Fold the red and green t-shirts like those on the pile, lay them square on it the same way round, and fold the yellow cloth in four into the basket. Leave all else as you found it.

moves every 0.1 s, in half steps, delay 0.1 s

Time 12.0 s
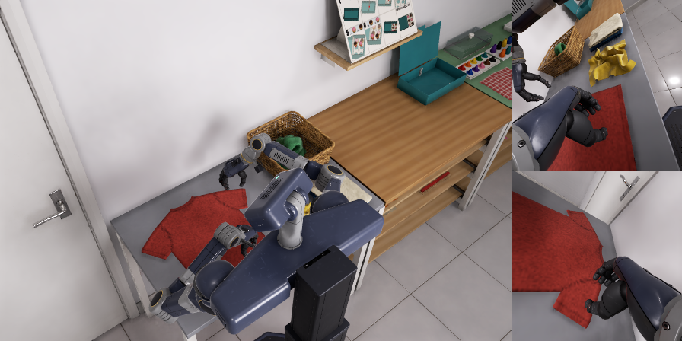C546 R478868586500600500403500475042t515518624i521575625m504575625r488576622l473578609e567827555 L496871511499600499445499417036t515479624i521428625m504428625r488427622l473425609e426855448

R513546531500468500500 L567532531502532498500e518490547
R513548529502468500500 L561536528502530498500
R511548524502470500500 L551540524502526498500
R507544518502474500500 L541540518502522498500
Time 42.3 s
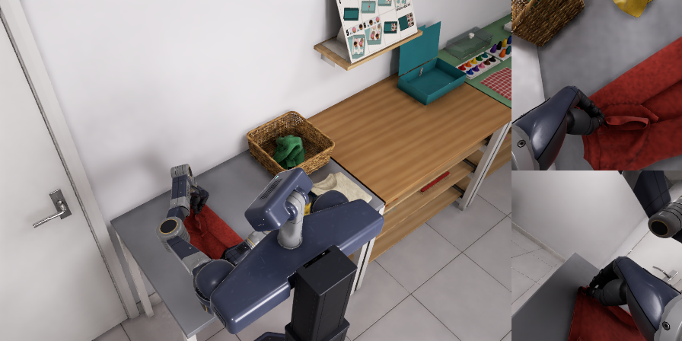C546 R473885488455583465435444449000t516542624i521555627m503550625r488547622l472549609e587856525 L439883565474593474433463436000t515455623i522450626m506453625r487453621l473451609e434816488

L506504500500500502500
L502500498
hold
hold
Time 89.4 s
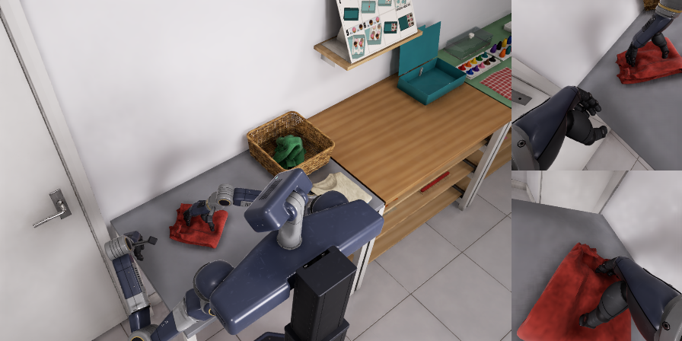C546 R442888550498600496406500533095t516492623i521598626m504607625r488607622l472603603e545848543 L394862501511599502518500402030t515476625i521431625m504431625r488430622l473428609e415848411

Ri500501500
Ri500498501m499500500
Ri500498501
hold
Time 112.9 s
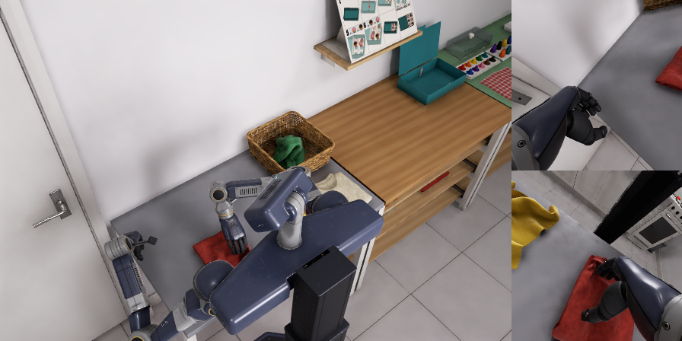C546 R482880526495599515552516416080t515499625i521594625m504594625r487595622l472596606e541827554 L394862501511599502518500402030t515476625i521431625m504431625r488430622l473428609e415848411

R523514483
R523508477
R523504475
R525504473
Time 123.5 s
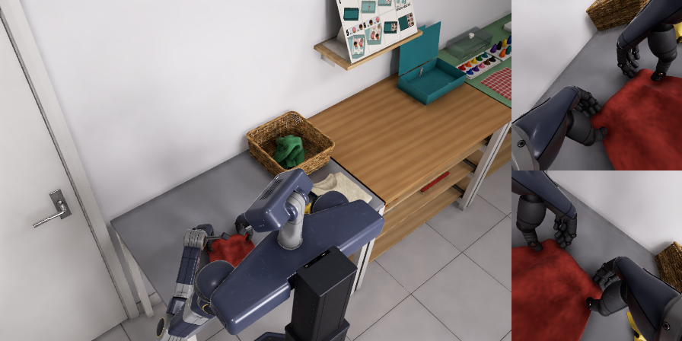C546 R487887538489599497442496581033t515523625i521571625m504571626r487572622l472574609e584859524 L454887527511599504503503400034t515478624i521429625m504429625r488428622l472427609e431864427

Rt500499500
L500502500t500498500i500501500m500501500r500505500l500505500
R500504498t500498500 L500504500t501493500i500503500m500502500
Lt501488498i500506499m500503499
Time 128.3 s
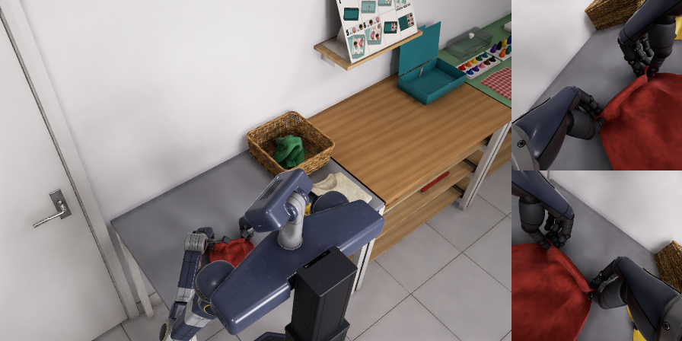C546 R489886535489599497442496581003t516535625i522553626m504554627r487547622l472549610e585859523 L455887524510599504502503400002t517459622i521441625m504441625r488446622l473444609e433865425

R502476496t501522492 L500476494
R502472496 L500470496
R502470496 L500468496
R502470496 L502470494
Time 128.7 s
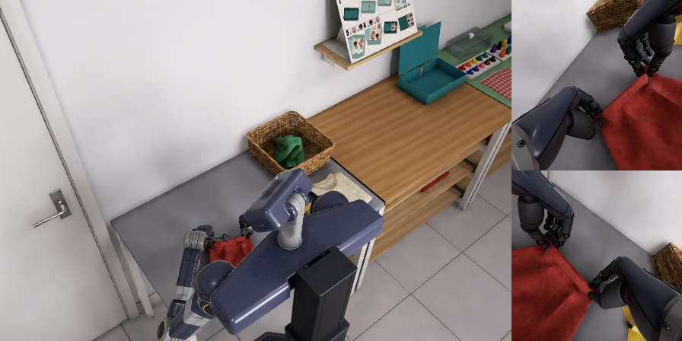C546 R489881534490599497442497581003t516535625i522553626m504554627r487547622l472549610e582860524 L455882523510599504502503400002t517458622i521441625m504442625r488446622l473444609e430863427

R502470496 L500470494
R502470494 L502470494498500500500
R502470496 L502470494498498500500
R504472496500498500500 L502470492
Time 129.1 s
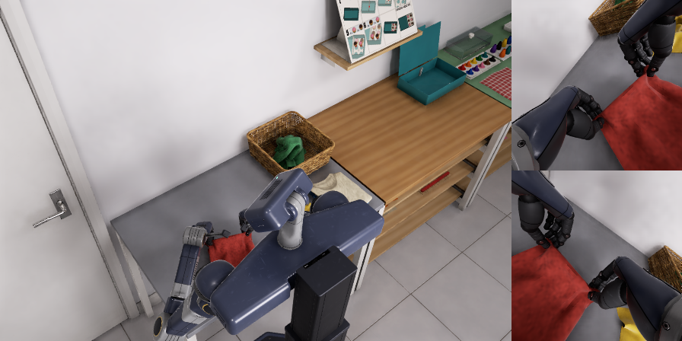C546 R489873534490599497442497581003t516535625i522553626m504554627r487547622l472549610e579860526 L455875522510599503503502400002t517458622i521441625m504442625r488446622l473444609e428861429

R504474494 L502472492500498500500
R502476494500498500500 L502478494
R502484496 L502484496
R502490498 L500490496
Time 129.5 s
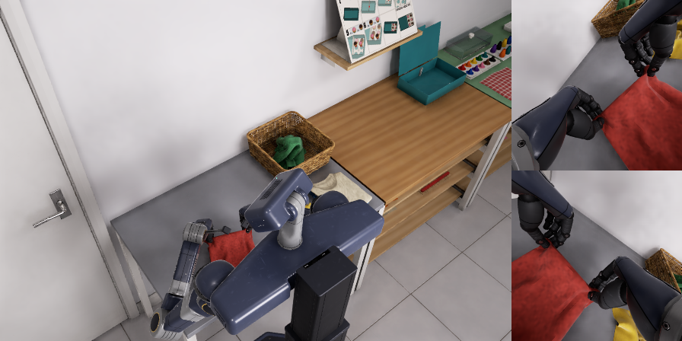C546 R489869533490599496441497580003t516535625i522553626m504554627r487547622l472549610e577859528 L455870521510599503504502400002t517458622i521441625m504442625r488446622l473444609e426860431

hold
L500498498
hold
hold
hold
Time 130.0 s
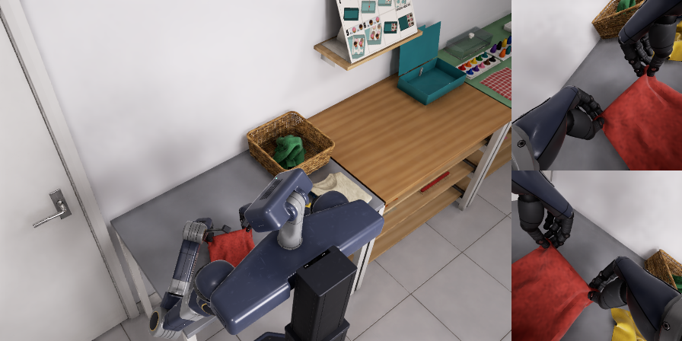C546 R490868533490599496441497580003t516535625i522553626m504554627r487547622l472549610e576859529 L455869521510599503504502400002t517458622i521441625m504442625r488446622l473444609e426860431

hold
R500496498500498500500 L500496498502498500500
R500492498 L502494498
R502488498502498500500 L502488496e490492502
R502484498 L502482494
R502478496502498500500 L502476492502498500500
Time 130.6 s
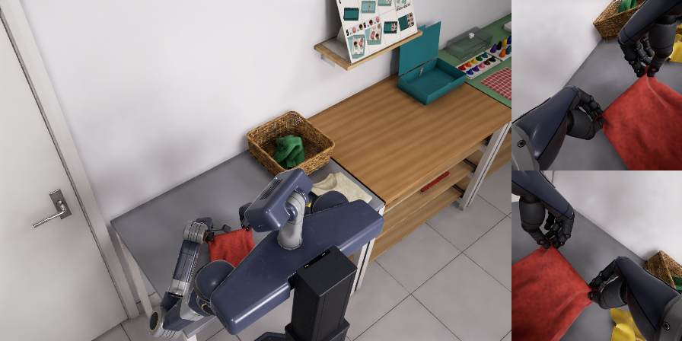C546 R490866533490599497440496580003t516535625i522553626m504554627r487547622l472549610e575858530 L456867520510599504505503400002t517458622i521441625m504442625r488446622l473444609e424858432

R502472494502498500500e485486523 L502472492504496500500
R502466494504496502500 L500468490504494502500
R500466496504496502500 L502464490504496502500
R500464496504496502500 L504464490504496502500
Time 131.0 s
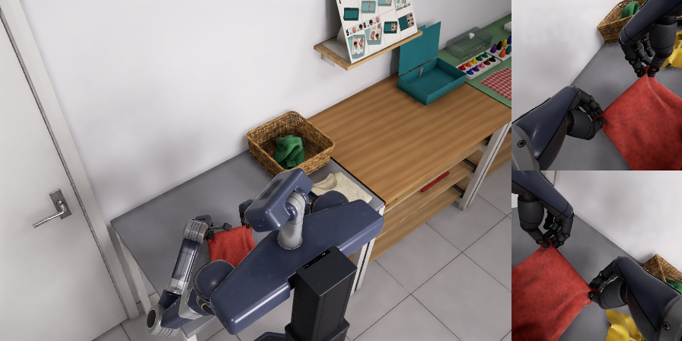C546 R490860532489599499438494578003t516535625i522553626m504554627r487547622l472549610e572855535 L456861519509599506508506400002t517458622i521441625m504442625r488446622l473444609e423857434

R500464494504494502500 L502464490506496502500
R500464496506494502500 L502464490506494502500t500491497
R500466496506494502500 L502464488506494502500
R500466496506494502500 L504464488506494502500i499508498
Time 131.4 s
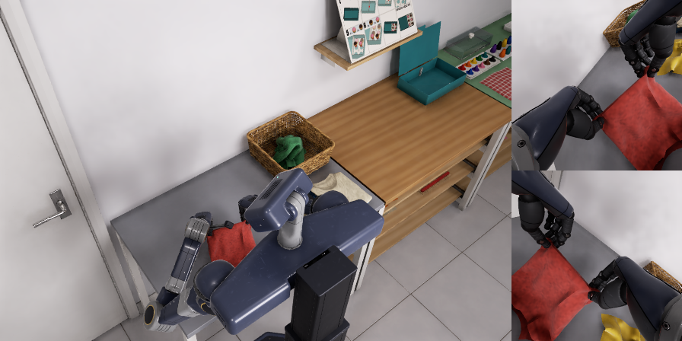C546 R489852532487599502434490575003t516535625i522553626m504554627r487547622l472549610e568852539 L456852517507599512512511401002t517458622i521441625m504442625r488446622l473444609e421855436

R500464496508494502500 L504464488508494502500m500505498l500501500
R500464496508494502500 L502464488508494504500t500491496i499509497r500501500
R498464496508494504500 L503464486508494504500t500490496e485480513
R498464496510492504500 L505464486508492504500
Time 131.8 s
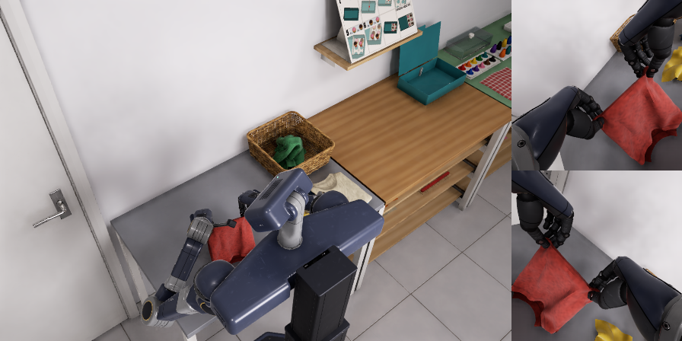C546 R489845531485599506432485572003t516535625i522553626m504554627r487547622l472549610e564848544 L457846515504598517516516403001t517458622i521442625m504442625r488447622l473445609e419852439

R500464496510492504500e493474522 L502464488510492504500
R500464496510492506500e501462528 L502464490510492504500
R498464498510492506500e507452530 L502464490508492506500
R498464500508492504500e511448530 L502464490508492506500
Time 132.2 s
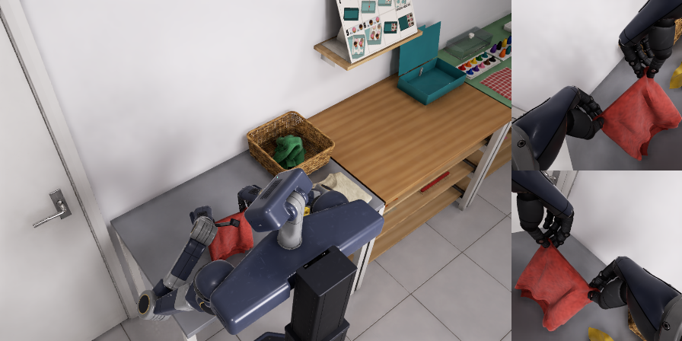C546 R488837531481597513428477566003t517535625i522553626m504554627r487547622l472549610e563840549 L457838513500597524521523405001t516458622i521442625m504442625r488447622l473445609e416847444

R498464500508492504500e513450527 L502464490508492504500
R496464500508492506500e507464516 L502466490508492504500
R494464500508492506500e502476510 L500464492508492506500
R496464502508492504500e500480510 L500464494508492506500e481456525
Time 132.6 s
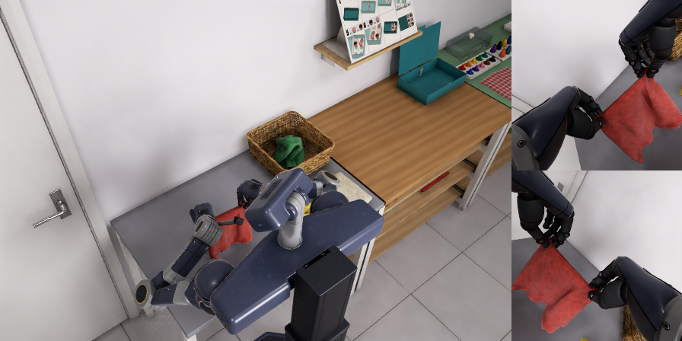C546 R487829532476596517426470560003t517536625i522553626m504554627r487547622l472549610e564831554 L457830512494595529526530408001t516458622i521442625m504442625r488447622l473445609e414841450

R496464502508494504500e508468512 L500464494508494504500e473444519
R496464502506494506500e513458515 L500464496506496504500e471440515
R496464502506494506500e510464512 L500464496506496506500e475438513
R498466500506496504500 L502466496506496506500e478440511
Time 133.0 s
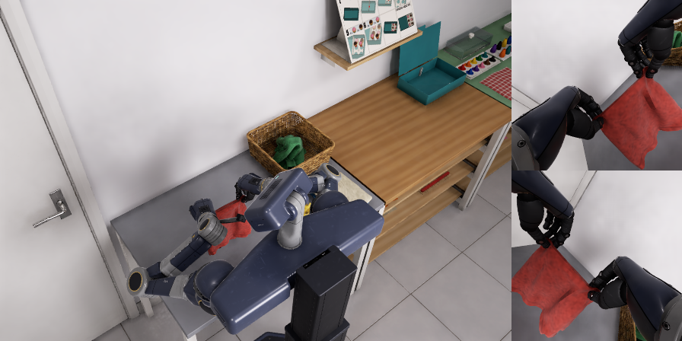C546 R486822533472594521424465555003t517536625i522553626m504554627r487547622l472549610e566823557 L456822511489593534528536411001t516458622i521442625m504442625r488447622l473445609e408828454

R498468500506496504500 L502470496506496504500e478444503
R500474500506498504500 L500476496504498502500e486456499
R500480500 L500480496504498502500e488466498
R500486498 L500486498e490472496
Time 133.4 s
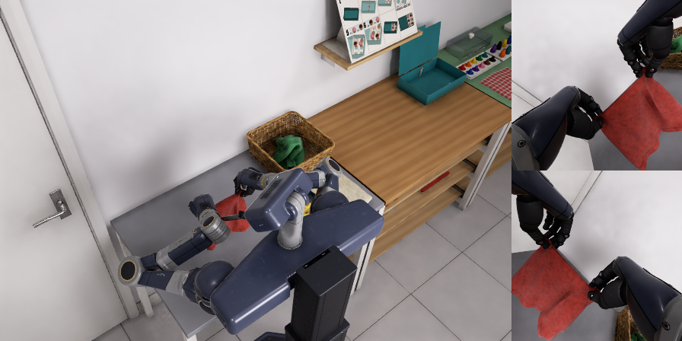C546 R485815533468592524424460552003t517536625i522553626m504554627r487547622l472549610e564819558 L456816511486592537529540413001t516458622i521442625m504442625r488447622l473445609e405818455

R500492498502498500500 L500492498e494478494
L500496498e494490494
hold
hold
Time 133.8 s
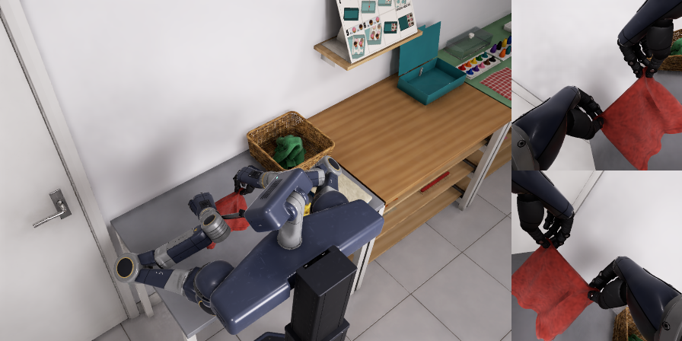C546 R485814533468592525424460551003t517536625i522553626m504554627r487547622l472549610e564819558 L456815511485591538530541414001t516458622i521442625m504442625r488447622l473445609e404815455

hold
hold
hold
R500498498
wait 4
B499498500
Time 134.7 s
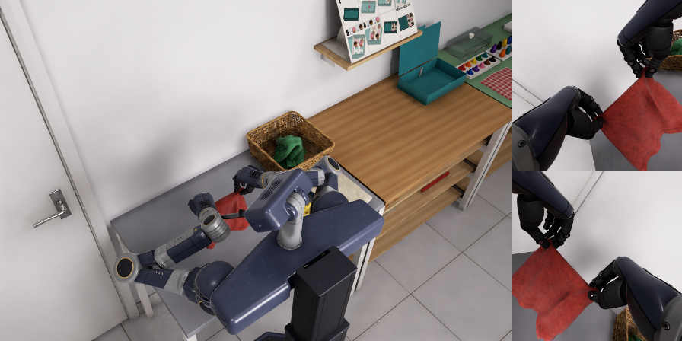C546 R485814533468592525424460551003t517536625i522553626m504554627r487547622l472549610e564819558 L456815511485591538530541414001t516458622i521442625m504442625r488447622l473445609e404815455

B498493500
R504498498 B496486500
R508498500500500502500 B493479500
B491471500
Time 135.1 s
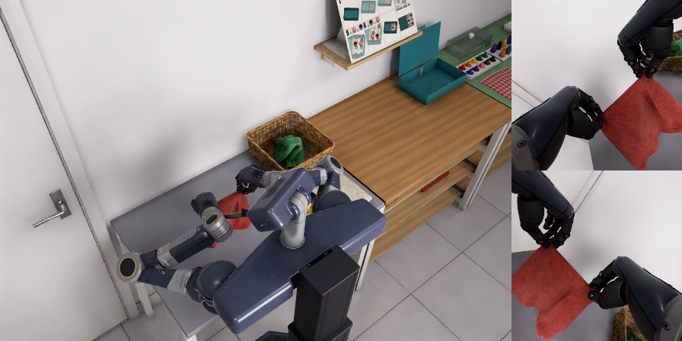C546 R489814535468592525424460551003t517536625i522553626m504554627r487547622l472549610e570819560 L461815513485591538530541414001t516458622i521442625m504442625r488447622l473445609e410815456

B489464500
B487458500
B485453499
B484447499
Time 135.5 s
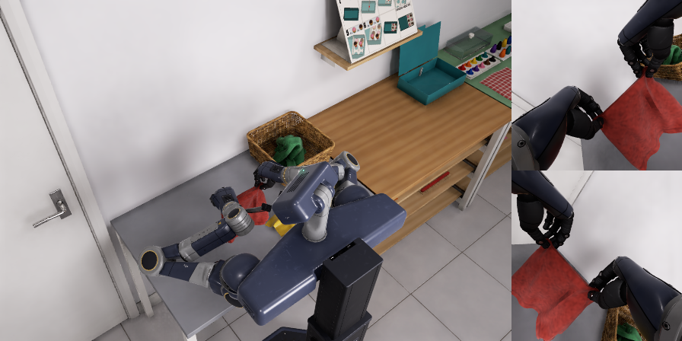C546 R508814541468591525424460551003t517536625i522553626m504554627r487547622l472549610e588819566 L479815519485591538530541414001t516458622i521442625m504442625r488447622l473445609e427815462

B483443500
B481439500
L504498500 B480436500
B480434500
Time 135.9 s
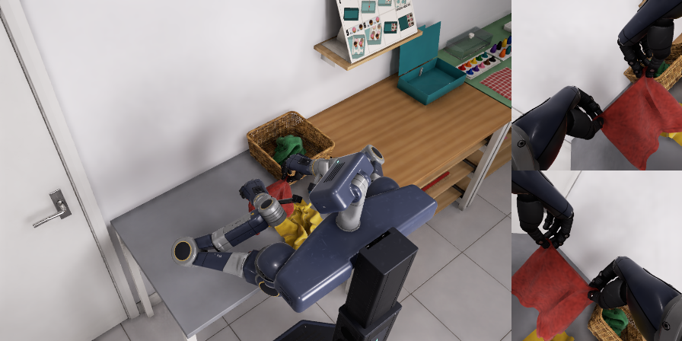C546 R534814550468591525424460551003t517536625i522553626m504554627r487547622l472549610e614819575 L506815528485591538530541414001t516458622i521442625m504442625r488447622l473445609e454815471

B479433499
B479432499
B479433500
B480434500
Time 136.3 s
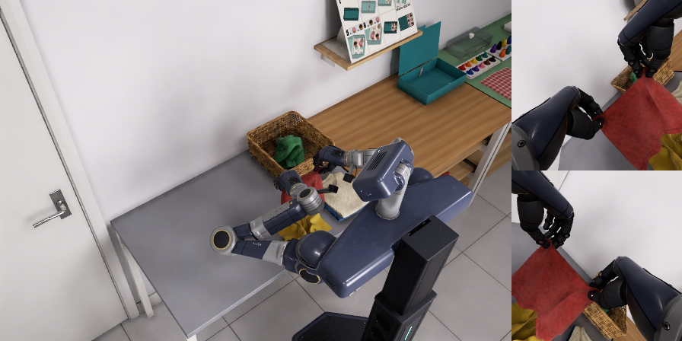C546 R568814561468591525424459551003t517536625i522553626m504554627r487547622l472549610e643819584 L539815539485591538529541414001t516458622i521442625m504442625r488447622l473445609e483815481

B480436499
B481438500
B482442500
B483447500
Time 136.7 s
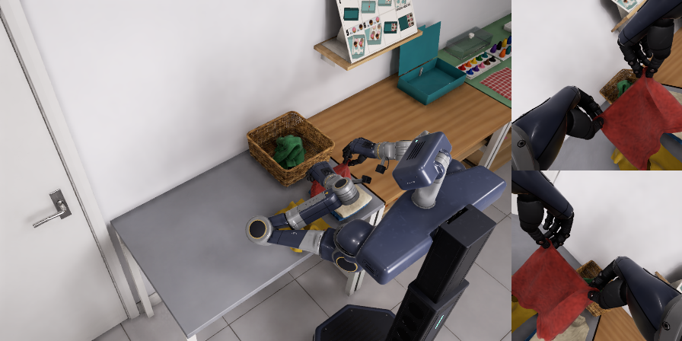C546 R591814569468591525424459551003t517536625i522553626m504554627r487547622l472549610e671819593 L563815547485591538529541414001t516458622i521442625m504442625r488447622l473445609e510815490

B485452499
B487457500
R496498496 B489463500
B491470500
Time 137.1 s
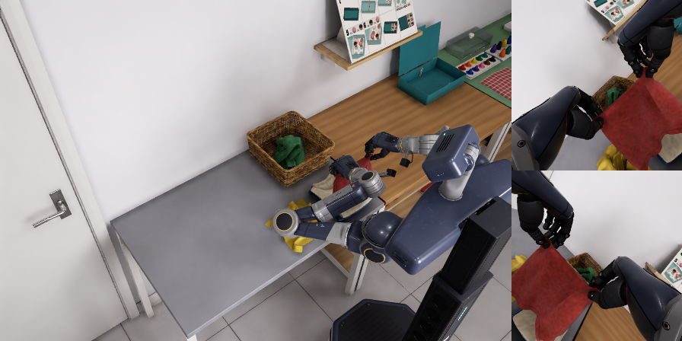C546 R610814575468591525424459551003t517536625i522553626m504554627r487547622l472549610e690819600 L582815554485591538529541413001t516458622i521442625m504442625r488447622l473445609e529815497

B493477500
B495484500
B497492500
hold
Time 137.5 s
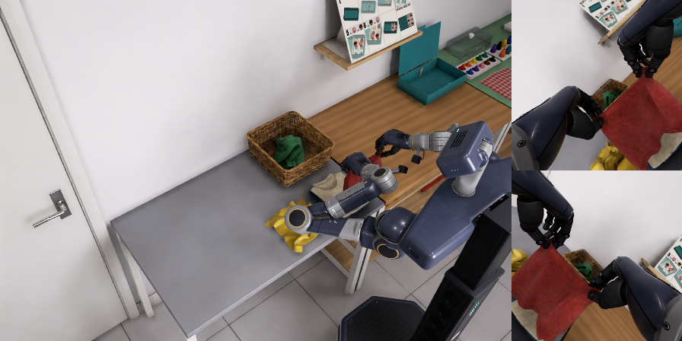C546 R618814578468591525424459551003t517536625i522553626m504554627r487547622l472549610e697819602 L590815556485591538529541413001t516458622i521442625m504442625r488447622l473445609e536815499

hold
hold
hold
hold
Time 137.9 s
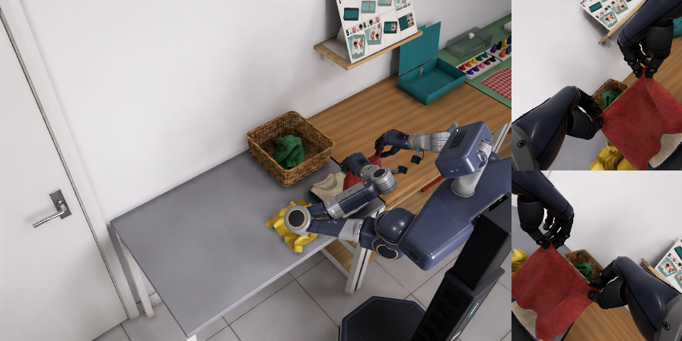C546 R617814577468591525424460551003t517536625i522553626m504554627r487547622l472549610e697819602 L589815556485591538529541414001t516458622i521442625m504442625r488447622l473445609e536815499

hold
hold
hold
hold
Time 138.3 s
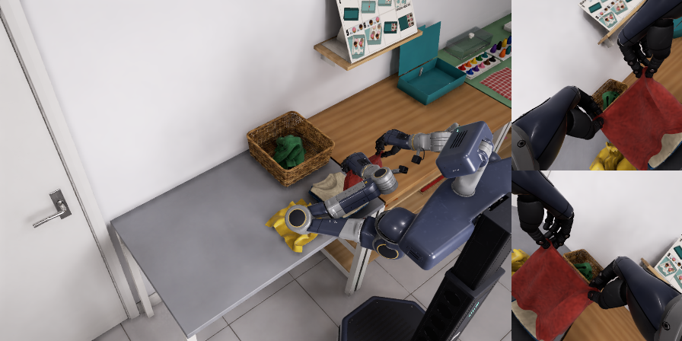C546 R617814577468591525424460551003t517536625i522553626m504554627r487547622l472549610e697819602 L589815556485591538529541414001t516458622i521442625m504442625r488447622l473445609e536815499

hold
hold
hold
hold
